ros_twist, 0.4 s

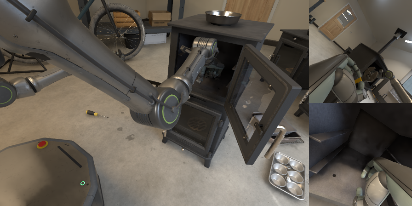R 803 -354 529, 14 8 -99, 98 -14 13, 19, tips 20 30 128, 21 82 130, 8 52 88, -12 48 79, -26 47 71. L 581 -13 599, 0 -100 0, -98 0 -18, 4, tips 21 -38 129, 23 -67 130, 8 -53 74, -12 -52 66, -26 -50 60. Camera 56 -580 921, 66 46 -59, 59 -81 3

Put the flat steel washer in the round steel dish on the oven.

right_twist: {linear: {x: -0.005, y: -0.018, z: 0.001}, angular: {x: -0.43, y: -0.01, z: 0.36}}
right_gripper: {position: 0.019}
right_thumb: {thumb_x: 0.000, thumb_y: 0.000, thumb_z: 0.000}
right_index: {index_x: 0.000, index_y: 0.000, index_z: 0.000}
right_middle: {middle_x: 0.000, middle_y: 0.000, middle_z: 0.000}
right_ring: {ring_x: 0.000, ring_y: 0.000, ring_z: 0.000}
right_little: {little_x: 0.000, little_y: 0.000, little_z: 0.000}
left_twist: {linear: {x: 0.000, y: 0.000, z: 0.000}, angular: {x: 0.00, y: 0.00, z: 0.00}}
left_gripper: {position: 0.000}
left_thumb: {thumb_x: 0.000, thumb_y: 0.000, thumb_z: 0.000}
left_index: {index_x: 0.000, index_y: 0.000, index_z: 0.000}
left_middle: {middle_x: 0.000, middle_y: 0.000, middle_z: 0.000}
left_ring: {ring_x: 0.000, ring_y: 0.000, ring_z: 0.000}
left_little: {little_x: 0.000, little_y: 0.000, little_z: 0.000}
